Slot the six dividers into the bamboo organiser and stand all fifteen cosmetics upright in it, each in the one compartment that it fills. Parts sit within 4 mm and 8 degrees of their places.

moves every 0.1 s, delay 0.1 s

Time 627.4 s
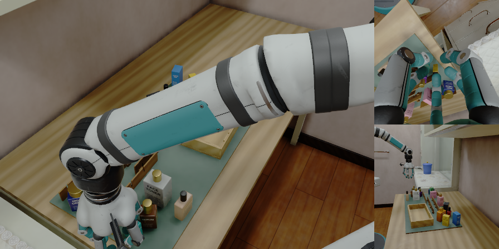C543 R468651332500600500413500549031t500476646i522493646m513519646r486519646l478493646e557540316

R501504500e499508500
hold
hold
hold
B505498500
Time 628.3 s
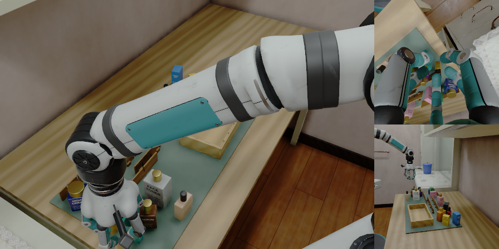C543 R468653337500600500413500549031t500476646i522493646m513519646r486519646l478493646e558544323

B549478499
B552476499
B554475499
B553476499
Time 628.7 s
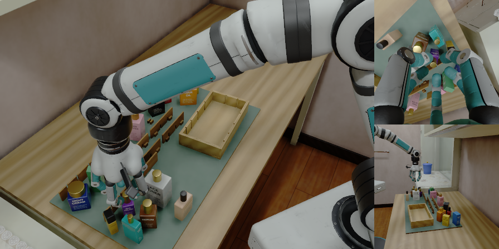C543 R467653360500600500413500549031t500476646i522493646m513519646r486519646l478493646e557544345

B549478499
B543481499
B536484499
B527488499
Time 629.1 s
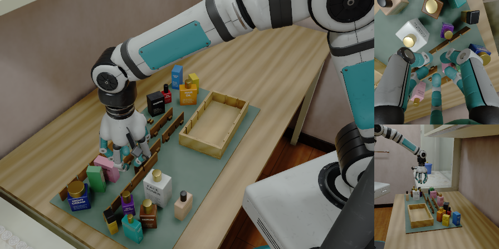C543 R467653386500600499413500550031t500476646i522493646m513519646r486519646l478493646e557544368

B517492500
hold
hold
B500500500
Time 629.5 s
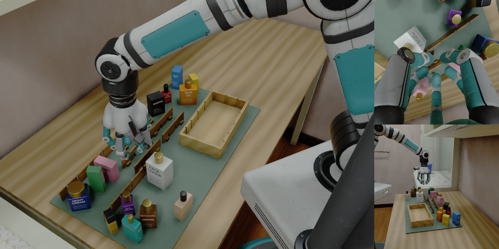C543 R467653393500600500413500550031t500476646i522493646m513519646r486519646l478493646e557544377

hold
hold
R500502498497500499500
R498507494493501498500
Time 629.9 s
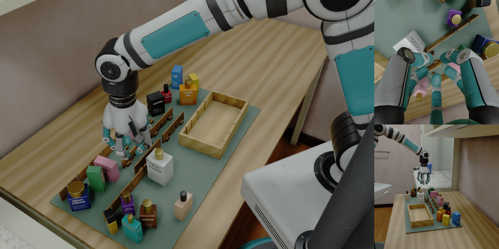C543 R467653393500600499413500550031t500476646i522493646m513519646r486519646l478493646e557544377

R496520492489501496500
R494533490486501495500
R494541489485501495500
R495541490487501496500
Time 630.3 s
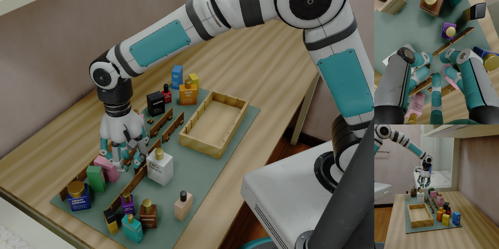C543 R465662389506599485414512550031t500476646i522493646m513519646r486519646l478493646e548549380

R497533493491501497500
R499522495495500499500
R500511498498500500500
R501503499
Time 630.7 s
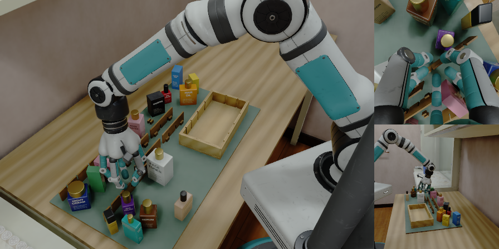C543 R463677386510595471415524548031t500476646i522493646m513519646r486519646l478493646e538557384

hold
hold
R501504501
R501509501
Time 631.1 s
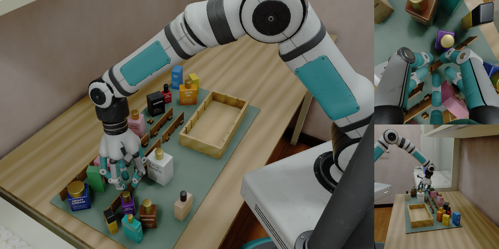C543 R463677386510595471416524548031t500476646i522493646m513519646r486519646l478493646e537558384

R501513501499500500500
R501515500t500501500i499500500m500499500r501499500l501500500
R501513500t500504500i496501500m498496500r503497500l504501500
R502509500
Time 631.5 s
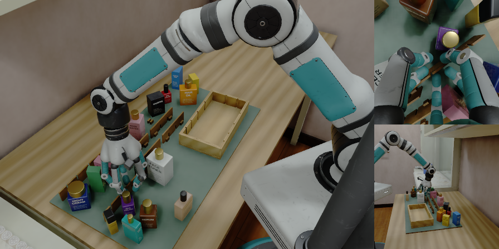C543 R463683386510595470416524548030t500477646i522493646m513519646r487518646l478493646e535560385

R502504500t500504500i496501500r503496500l504502500
Rt500504500i496501500m497496500r503496500l504502500
R501499499t500504500i496501500r502496500l504502500
Rt500504500i496502500m497497500r499500500l505501500
